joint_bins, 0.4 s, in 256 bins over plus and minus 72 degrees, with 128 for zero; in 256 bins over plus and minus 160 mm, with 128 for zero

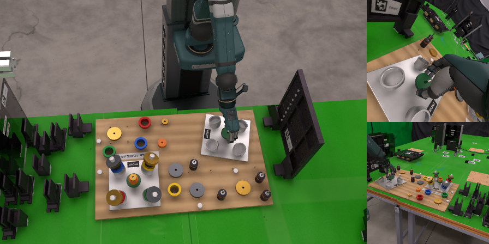R joints 1 6 129 8 -1, 523 4 69, 0 -1 -100, 100 -1 0, 46, tips 15 15 125, 21 76 126, 4 76 125. Torso joints 486. Base. Camera 1157 -405 1448, -46 15 -88, 22 97 6

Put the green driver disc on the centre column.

128 128 128 128 128 165 127 114 129 128 140 129 128 139 128 128 128 128 128
